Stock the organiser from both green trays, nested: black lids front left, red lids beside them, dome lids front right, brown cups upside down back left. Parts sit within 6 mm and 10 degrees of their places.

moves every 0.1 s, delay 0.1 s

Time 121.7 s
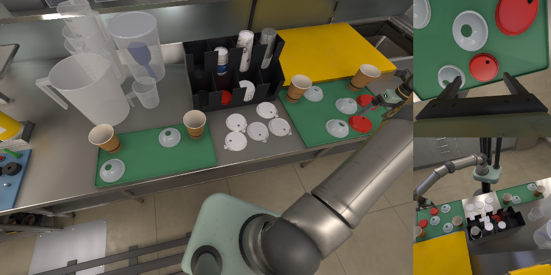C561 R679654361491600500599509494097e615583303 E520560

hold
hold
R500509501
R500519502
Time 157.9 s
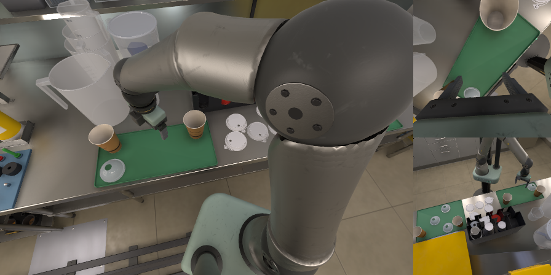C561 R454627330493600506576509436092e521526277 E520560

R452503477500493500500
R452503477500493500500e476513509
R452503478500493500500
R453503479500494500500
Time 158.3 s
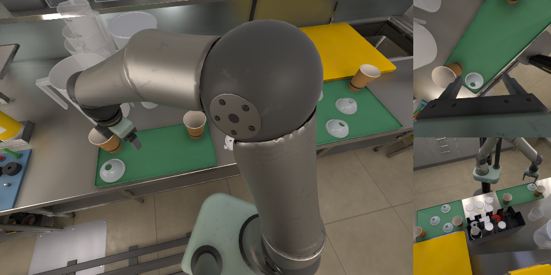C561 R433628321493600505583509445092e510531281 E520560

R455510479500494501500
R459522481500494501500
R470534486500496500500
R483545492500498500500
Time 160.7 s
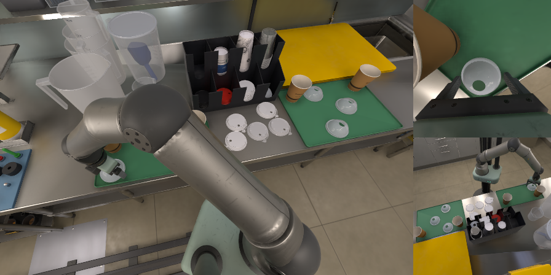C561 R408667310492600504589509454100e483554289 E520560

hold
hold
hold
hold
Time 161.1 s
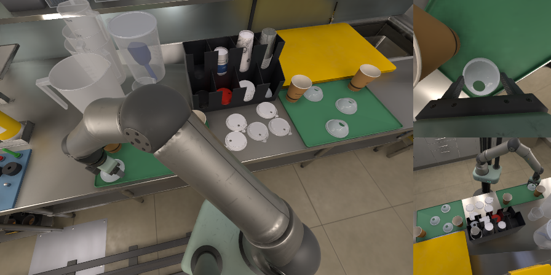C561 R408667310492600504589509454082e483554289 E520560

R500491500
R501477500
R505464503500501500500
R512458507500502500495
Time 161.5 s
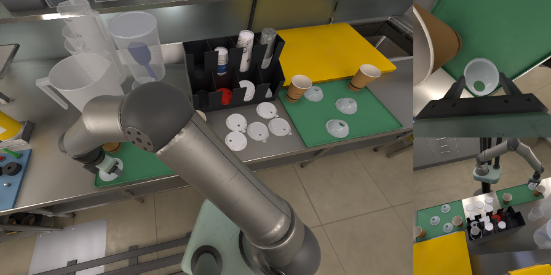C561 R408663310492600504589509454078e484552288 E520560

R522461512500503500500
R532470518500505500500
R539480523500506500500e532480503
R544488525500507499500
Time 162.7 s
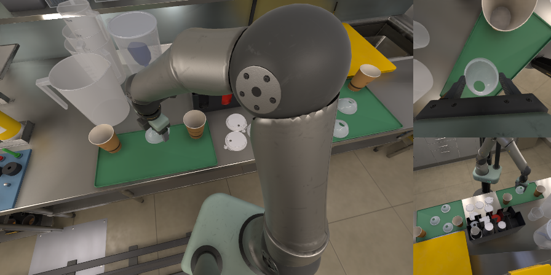C561 R459640337493599507573510432077e520529285 E520560

R546494527500507500500
R547494526500507499500
R546494526501508499500
R546494527501508500500
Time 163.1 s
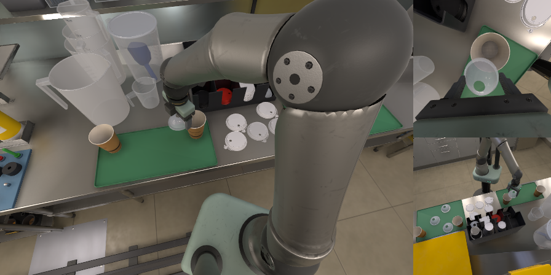C561 R479637349493600507565510425077e528527285 E520560

R547494527500507500500
R547494527500507500500
R546495526500507500500
R546495526501507500500
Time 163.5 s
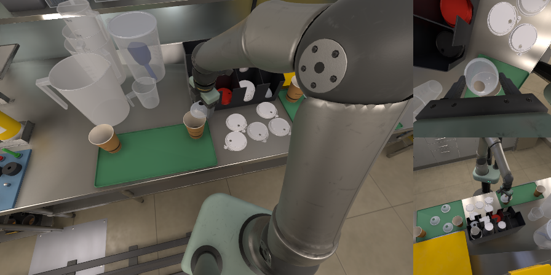C561 R500634360494599509556510418077e535527286 E520560

R546494527501508500500
R547494526500508500500
R546495526500507500500
R546494527501507500500
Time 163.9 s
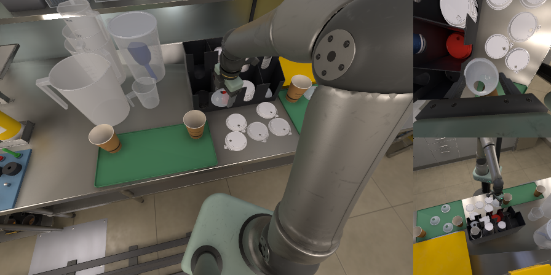C561 R521632372495599510546511412077e541528289 E520560

R546494527501507500500
R547494527500507500500
R546494526500507500500
R546494526501508500500
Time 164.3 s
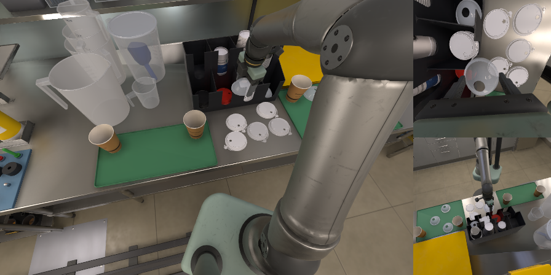C561 R542629383496599511537511408077e547531295 E520560

R547495526501508500500
R547495527500507500500
R544495526500507500500
R538496525501506500500
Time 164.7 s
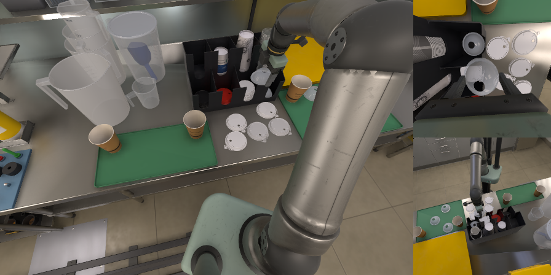C561 R563626395497599511526512404077e554537304 E520560

R526499525501504500500
R512502525
R502504520500501499500
R499502509
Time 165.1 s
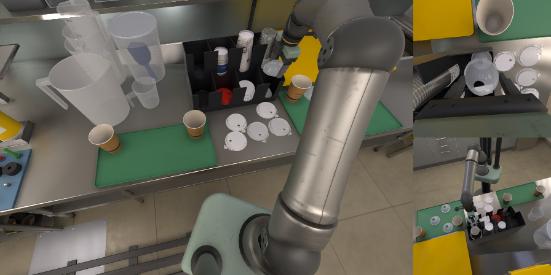C561 R574626405497599512519512403077e559546312 E520560

hold
hold
hold
R500508503
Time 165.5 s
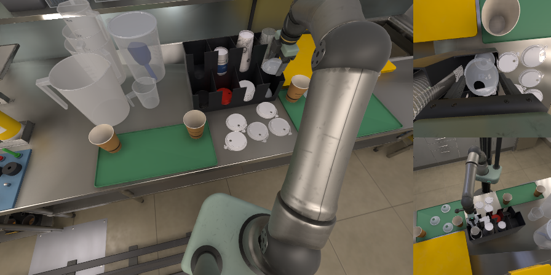C561 R574626408498599512519512403077e558548314 E520560

R499517506
R499527505
R500533501e506509507
R501537500
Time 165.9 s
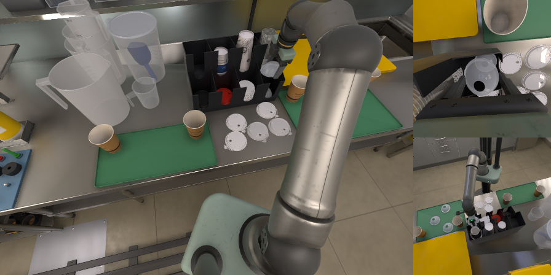C561 R574633409498599512519512403077e559551317 E520560

R501538500
R499534500
R499529499
R500523500
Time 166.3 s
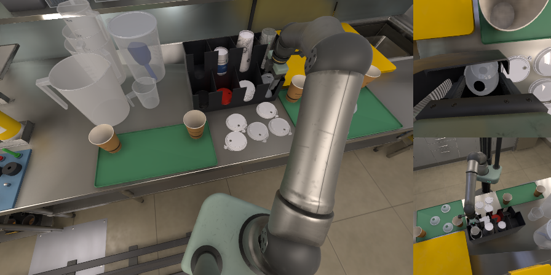C561 R574649409498599512519512403077e561555320 E520560

R500518500
R500510500
hold
hold
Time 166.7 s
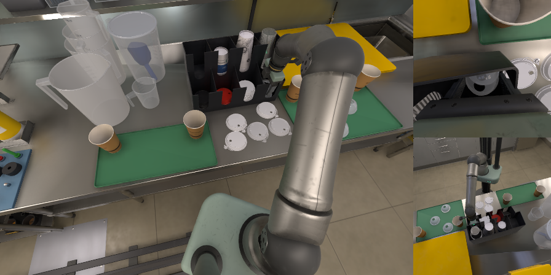C561 R574657409498599512519512403077e561558323 E520560

hold
R500500500500500500515
hold
hold
hold
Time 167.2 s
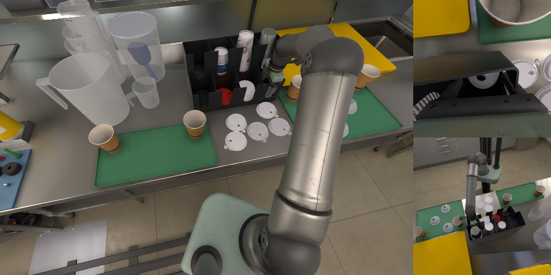C561 R574657409498599512519512403092e561558323 E520560

R500492498
R501478495
R502464492
R502456490
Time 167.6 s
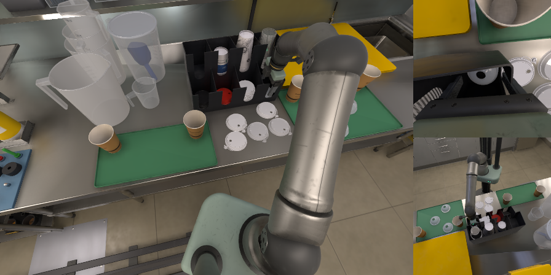C561 R574653408498599512519512403092e561556321 E520560

R503453487500501501500
R504453483500502501500
R507459475499505500500
R512471464499510500500
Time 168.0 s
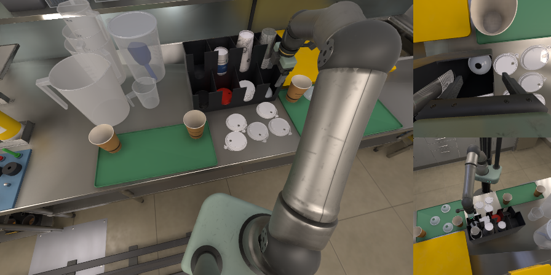C561 R576633403497599513517513402092e560545311 E520560

R521483460499513500500
R530494462499514500500
R537504468499515500500
R543511473499514500500
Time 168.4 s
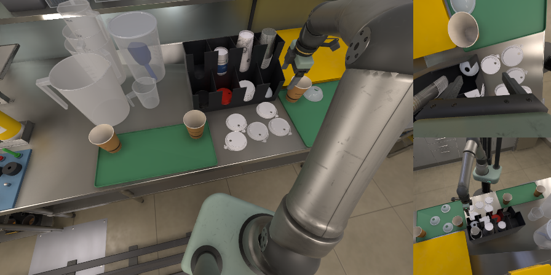C561 R584624386500599512500512401092e559534298 E520560

R544516478499513500500
R544519481499513501500
R545518481499513500500
R545518481499513500500
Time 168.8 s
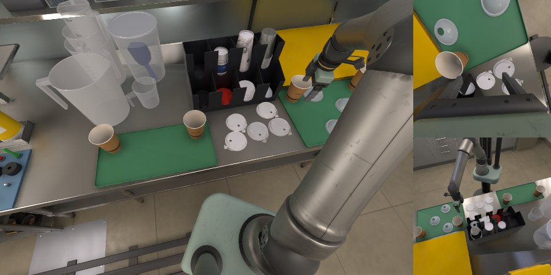C561 R603631376501599511479511403092e565534296 E520560

R545518481500513500500
R545518481500513500500
R545518481499513500500
R545518482499513500500
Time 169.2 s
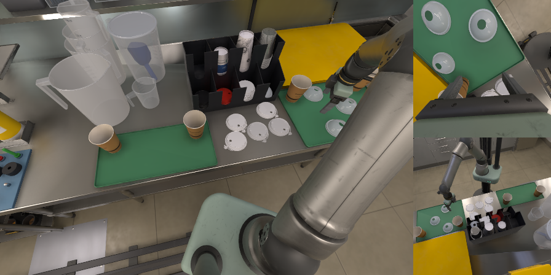C561 R623639367503600509460510409092e572538298 E520560

R545518481500513500500
R544519481500513499500
R536521485499511499500
R522523491500507500500e517514504
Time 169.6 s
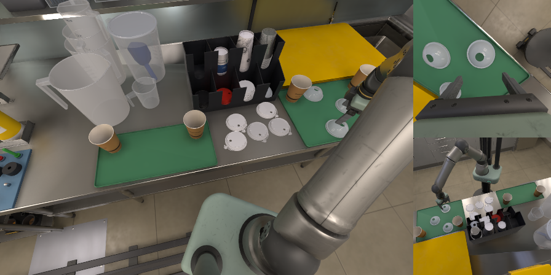C561 R643647358505600508442509419092e582544300 E520560

R511518495500503500500e512509502
R504509498
hold
hold
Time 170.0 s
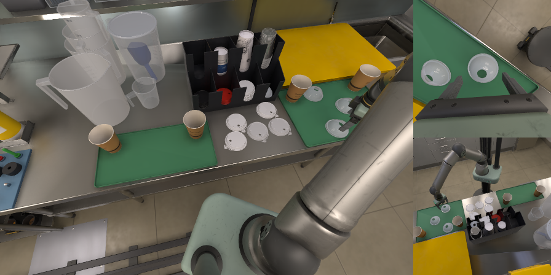C561 R649654355505600507437508423092e587548301 E520560

hold
R499509499500502500508
R499519498500503500500
R500523499500502500500
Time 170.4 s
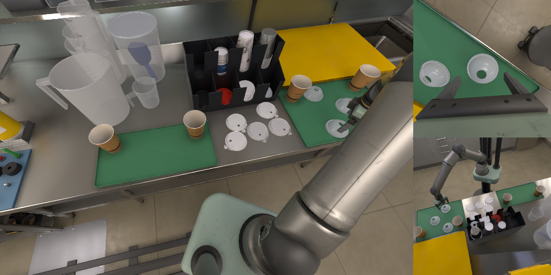C561 R649657355505600507436508424100e587549302 E520560

R500521500
R500518500500501500500
R500515499
R500508499
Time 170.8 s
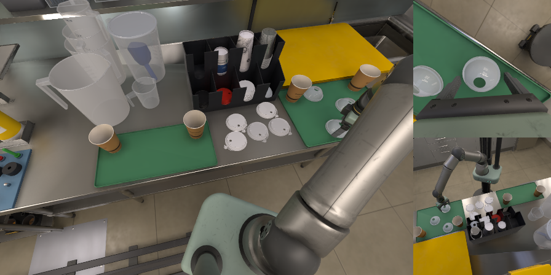C561 R649666355505600506434508425100e589553305 E520560

R500503500
hold
hold
R500500500500500500475
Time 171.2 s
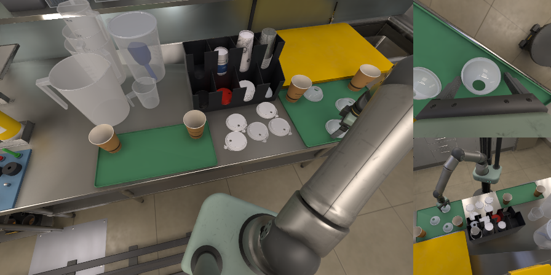C561 R649667355505600506434508425100e590554305 E520560

hold
hold
hold
hold
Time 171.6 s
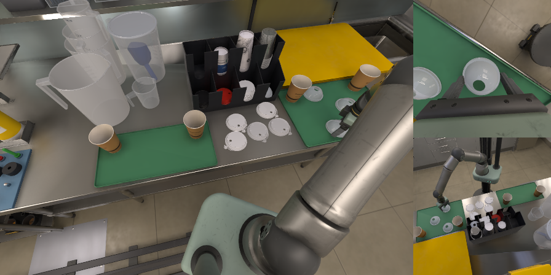C561 R649667355505600506434508425083e590554305 E520560

hold
R500497500
R499486500
R497474501500499500494
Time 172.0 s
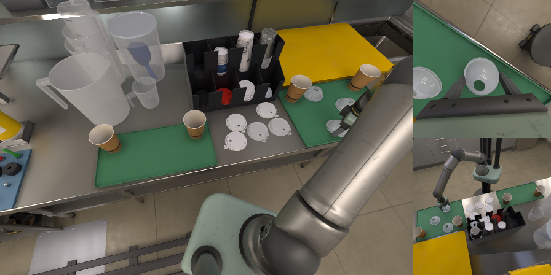C561 R648666355505600506434508425079e590553305 E520560

R489469504500496500500
R479470508500492500500
R468474513501488500500
R461478516501485500500
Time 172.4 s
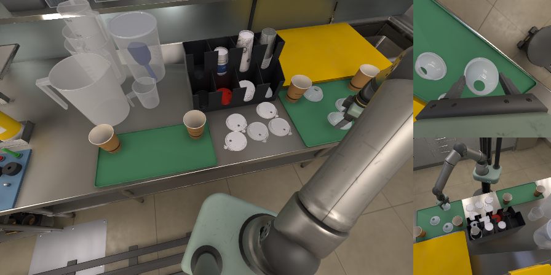C561 R642653358505600508441509420077e584547302 E520560

R457480517500484500500
R456480517500484500500
R457479517501484500500
R456479517501483500500
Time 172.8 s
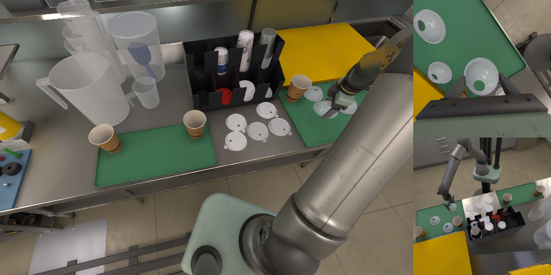C561 R623644365503599510462510408077e575539299 E520560

R456480517500483500500
R456480517500484500500
R457480517501484500500
R457480518501484500500
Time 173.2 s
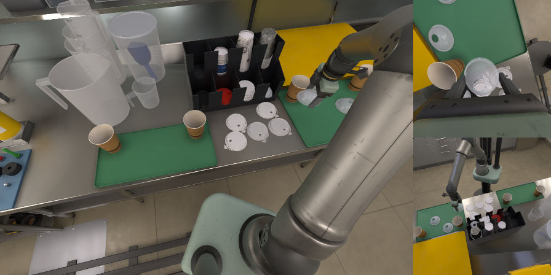C561 R604635373501599511487511401077e567535296 E520560

R458481521500485500500
R459484525500486500500
R464488531501488500500
R468491537501490500500
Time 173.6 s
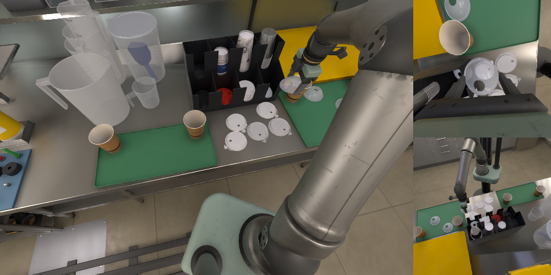C561 R586627383499599512509512401077e561533296 E520560

R474496542500493500500
R480501544500496501500
R488503538
R493503529501499500500
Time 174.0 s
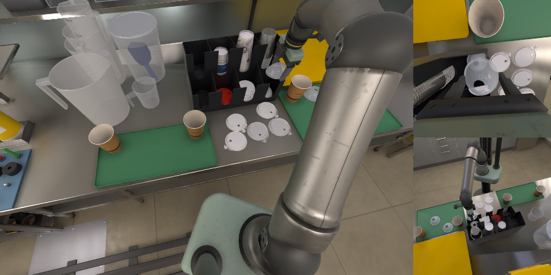C561 R576626402497599511518512402077e559542308 E520560

R497501516
hold
R500500500
hold
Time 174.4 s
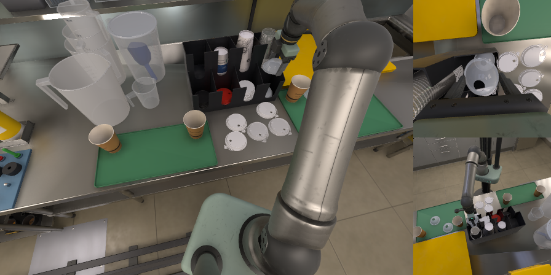C561 R574626408497599512519512403077e559547314 E520560

R500502501
R500508503e504505504
R499516506
R499526505
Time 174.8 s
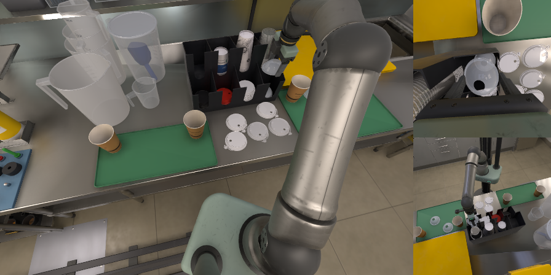C561 R574629409497599512519512403077e559548315 E520560

R499533502
R500537500
R500538499
R500534500
